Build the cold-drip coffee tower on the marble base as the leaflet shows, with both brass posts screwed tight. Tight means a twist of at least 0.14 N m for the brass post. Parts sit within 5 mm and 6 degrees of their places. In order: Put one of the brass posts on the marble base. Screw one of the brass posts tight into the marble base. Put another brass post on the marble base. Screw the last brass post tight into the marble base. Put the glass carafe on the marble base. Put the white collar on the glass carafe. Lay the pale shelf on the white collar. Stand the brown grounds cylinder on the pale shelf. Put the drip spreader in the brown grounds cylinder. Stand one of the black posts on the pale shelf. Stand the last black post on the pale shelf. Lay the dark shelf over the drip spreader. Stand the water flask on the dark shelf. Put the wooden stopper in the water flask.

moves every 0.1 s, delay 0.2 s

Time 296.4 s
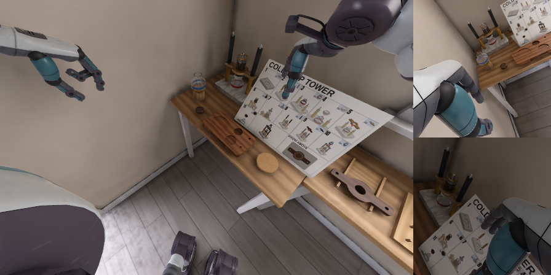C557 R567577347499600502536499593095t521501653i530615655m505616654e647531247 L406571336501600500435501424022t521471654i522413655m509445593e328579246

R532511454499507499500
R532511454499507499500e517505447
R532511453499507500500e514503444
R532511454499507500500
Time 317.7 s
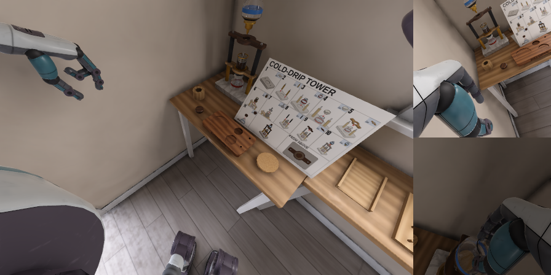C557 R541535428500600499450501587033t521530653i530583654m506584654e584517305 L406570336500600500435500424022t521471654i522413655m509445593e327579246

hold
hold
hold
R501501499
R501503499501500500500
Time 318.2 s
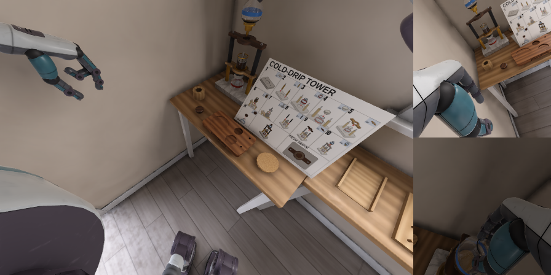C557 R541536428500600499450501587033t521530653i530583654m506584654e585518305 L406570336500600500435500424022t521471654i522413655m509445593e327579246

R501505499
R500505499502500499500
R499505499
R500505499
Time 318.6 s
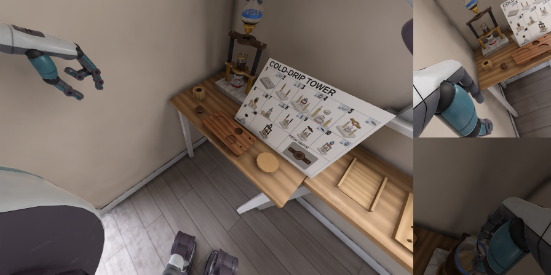C557 R541538428501600501450499587033t521530653i530583654m506584654e587519304 L406570336500600500435500424022t521471654i522413655m509445593e327579246

R500505499
R500505500
R500505500
R500505500
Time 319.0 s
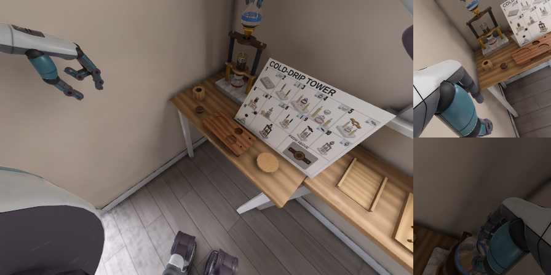C557 R541541428501600502450499587033t521530653i530583654m506584654e588521304 L406570336500600500435500424022t521471654i522413655m509445593e327579247

R500506500
R500506500
R500505499
R500504499501500500500
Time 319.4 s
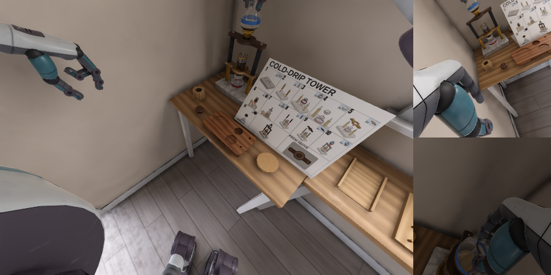C557 R541543428501600502450499587033t521530653i530583654m506584654e589523304 L406570336500600500435500424022t521471654i522413655m509445593e328579247

R500505500
R500505500
R500505500
R500505500e502501499
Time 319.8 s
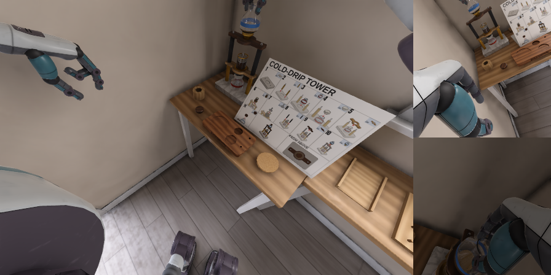C557 R541545428501600502450498587033t521530653i530583654m506584654e590524304 L406570336500600500435500424022t521471654i522413655m509445593e327579247

R500506500e502501499
R500505499e502502500
R500506499e502503500
R500506500e501502501
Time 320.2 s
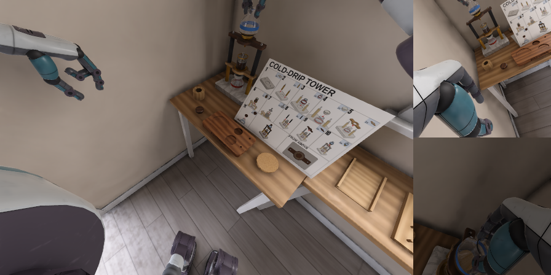C557 R541548428501600502450498587033t521530653i530583654m506584654e591525303 L406570336500600500435500424022t521471654i522413655m509445593e328579246

R500504500
R500499500
hold
hold
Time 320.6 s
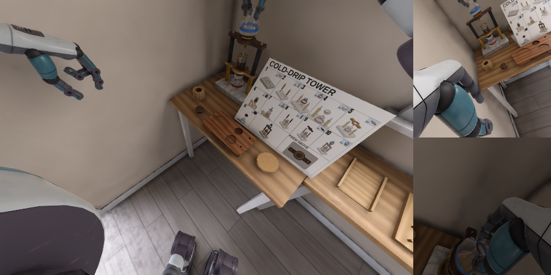C557 R541548428501600503450498587033t522530653i530583654m506583654e591525303 L406570336500600500435500424022t521471654i522413655m509445593e328579247

hold
hold
hold
R500500500t503519496i500487497m500493498
Rt501508499i500494499m500497499
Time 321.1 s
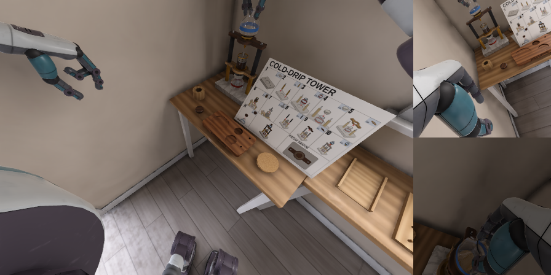C557 R541548428501600502450498587033t522530653i530583654m506583654e591525303 L406570336500600500435500424022t521471654i522413655m509445593e327579247

R501500500t500499500i499500500m500501500
Ri500501500
Rm500501500
Rt500500499i500501500m500501500
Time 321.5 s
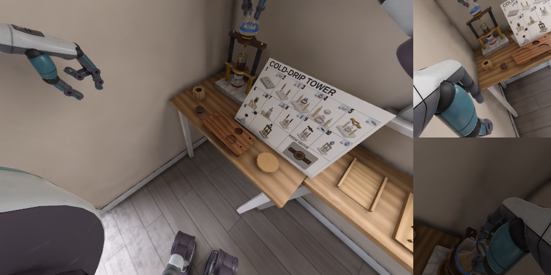C557 R541548428501600502450498587037t522528653i530585655m506585654e591525303 L406570336500600500435500424022t521471654i522413655m509445593e328579247

Rt500498500i500502500m500502500
Rt500494500i500507500m500507500
Rt500491500i500512499m500510500
Rt500489500i500512499m500512500
Rt500493500i500508500
hold
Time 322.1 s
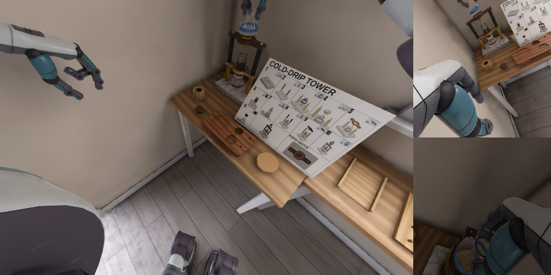C557 R541548428501600502450498587052t521521653i530594655m506593654e591525303 L406570336500600500435500424022t521471654i522413655m509445593e327579247

hold
hold
hold
R500493500
R499485500
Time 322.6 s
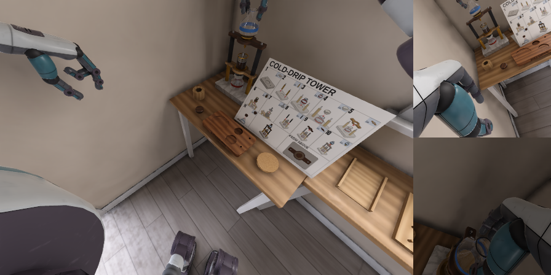C557 R541548428501600502450498587063t521516653i530600655m506599654e591525303 L406570336500600500435500424022t521471654i522413655m509445593e327579247

R492483497500501500500
R482490495500502500500
R471507492499503500500
R463525490499503500500
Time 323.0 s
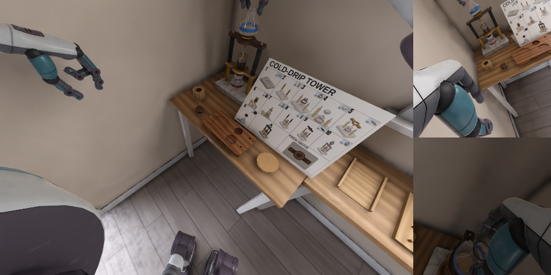C557 R538543427501600502452498587063t521516653i530600655m506599654e590523304 L406570336500600500435500424022t521471654i522413655m509445593e327579247

R459538489e502516501
R460540489500502500500
R461540487500503500500
R462541485500503501500
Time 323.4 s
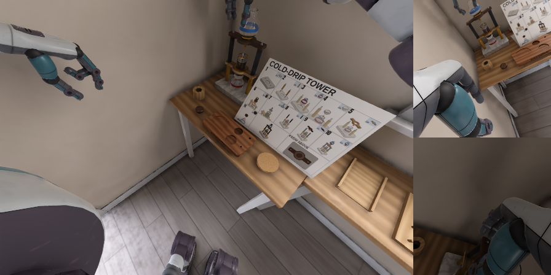C557 R522556423501600502455499589063t521516653i530600655m506599654e590528304 L406570336500600500435500424022t521471654i522413655m509445593e327579246

R463542482500503501500
R466542480499503500500e501516500
R469542476499503500500
R471541474499503500500
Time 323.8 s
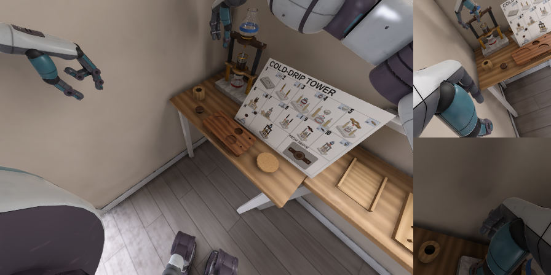C557 R506575414501600501459500591063t521516653i530600655m506599654e590536304 L406570336500600500435500424022t521471654i522413655m509445593e327578246

R473541470500503501500
R476542468500503501500
R480541466499503500500e507519495
R481541464499503500500e506517495
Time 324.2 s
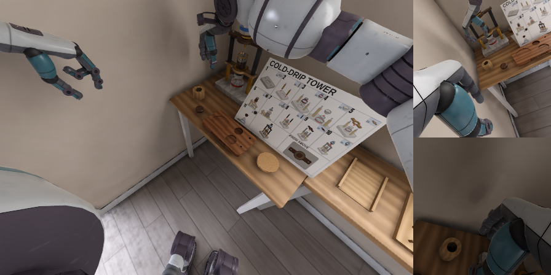C557 R495592402500600501463499593063t521516653i530600655m506599654e592544303 L406569336501600500435500424022t521471654i522413655m509445593e327578247

R481541465e505520495
R482544466499502500500e502524496
R486543471499502500500e501524496
R489539477499503500500e500522496
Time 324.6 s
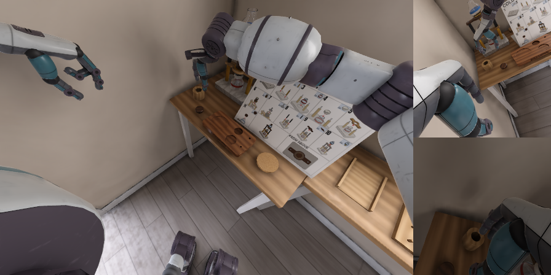C557 R487610387500600500467500594063t521516653i530600655m506599654e594553301 L406570336501600500435500424022t521471654i522413655m509445593e327579247

R493535485e498520497
R495530490e497517498
R497522495500501500500
R499515498
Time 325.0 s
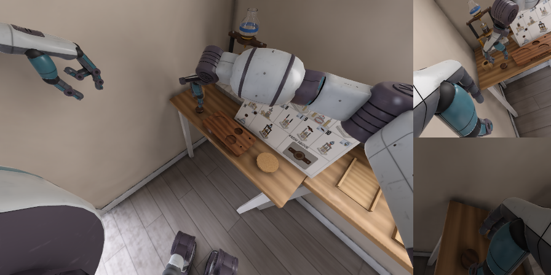C557 R485623382500600500469500595063t521516653i530600655m506599654e594562300 L406570336500600500435500424022t521471654i522413655m509445593e327579247

R500507500
R500502500
hold
hold
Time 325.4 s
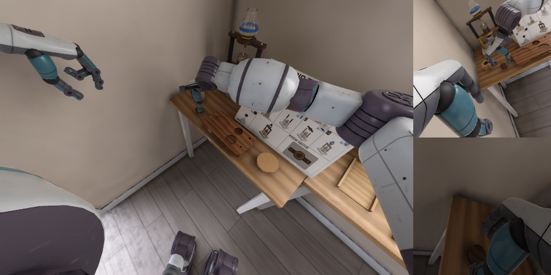C557 R484627381500600500470500595063t521516653i530600655m506599654e593564300 L406570336500600500435500424022t521471654i522413655m509445593e327579247

R502507502
R503514503
R503520503
R502520502e499509498
R501517501e500507498
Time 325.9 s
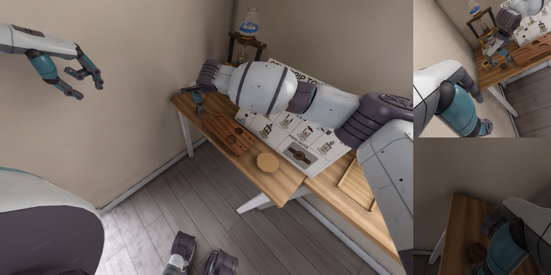C557 R485631382500600500469500595063t521516653i530600655m506599654e593567299 L406570336500600500435500424022t521471654i522413655m509445593e327579247

R500512500e499505499
R500507500
hold
hold
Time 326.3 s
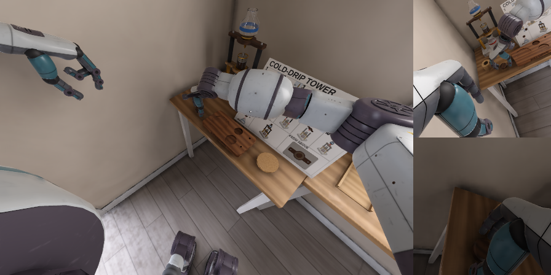C557 R486637382500600500469500595063t521516653i530600655m506599654e592569299 L406570336500600500435500424022t521471654i522413655m509445593e328579247

hold
Rt500505500i500496500m500497500
Rt500507500i500495500m500495500
Ri500495500
Rt500504500i500495500m500495500
Rt500503500i500495500m500495500
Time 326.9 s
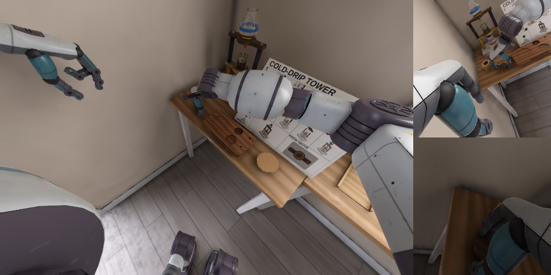C557 R486637382500600500469500595054t522522653i530595655m506595654e592569299 L406570336500600500435500424022t521471654i522413655m509445593e328579247

Rt500503500i500494500m500495500
Rt500503500i500494500m500495500
Rt500503500i500494500m500495500
Rt500503500i500494500m500495500
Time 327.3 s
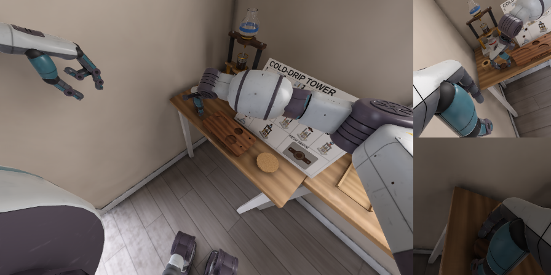C557 R486637382500600500469500595044t522525653i530589655m506589654e592569299 L406570336500600500435500424022t521471654i522413655m509445593e328579247

Rt500499500i500499500m500495500
Rt500502500i500498500m500499500
Rt500508499i500495499m500499499
Rt501514498i500492498m500498499
Rt501511498i500494498m500498499
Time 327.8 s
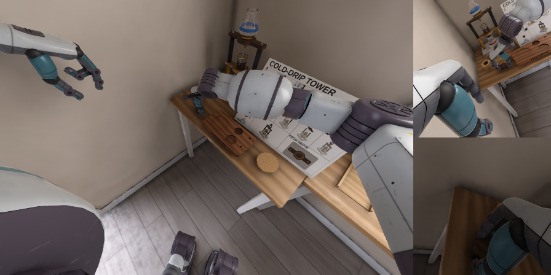C557 R486637382500600500469500595041t522524653i530585655m506586655e592569299 L406570336500600500435500424022t521471654i522413655m509445593e328579247

R500495500t501511498i499492498m500496499
R500486500
R500474500i499491498
R501464500t501511498e505479503
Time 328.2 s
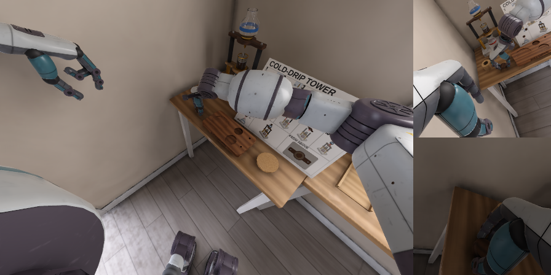C557 R486635382500600500469500595038t521527653i530585655m505586654e593568299 L406570336500600500435500424022t521471654i522413655m509445593e327579247

R503455503500499500500t501512498e506472504
R506447506t501513498i500491498m501496499e507469503
R510444508i500490498e507469502
R513443510500499500500t501514498e507468501
